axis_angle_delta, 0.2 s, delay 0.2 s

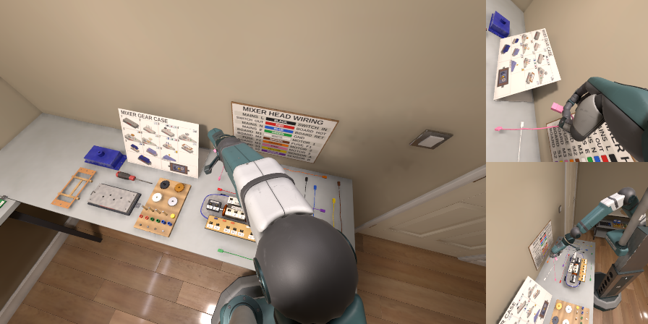R -75 693 327, 11 26 -96, -38 90 20, 0, tips 17 40 107, 19 51 109, 7 45 63. Base. Head 82 58. Camera -51 241 930, 7 52 -85, 99 -14 0

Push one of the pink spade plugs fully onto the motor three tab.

position: 0.0 0.0 0.0; rotation: 0.13 -0.60 -0.79 0.1; thumb: 0.3 1.3 -0.8; index: 0.3 -1.3 -1.0; middle: 0.0 0.0 -0.1
base: 0.0 0.0 0.0
